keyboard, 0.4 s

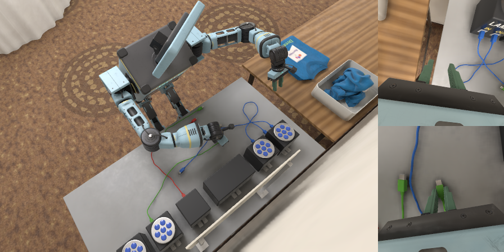R 137 1217 560, 28 94 19, 58 -1 -82, 15. L 457 1071 816, 21 94 -27, -79 0 -61, 36. Base. Camera 1233, -4 88 47, 100 4 0

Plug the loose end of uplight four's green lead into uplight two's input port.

R> a8 r20 s7 e2 x15
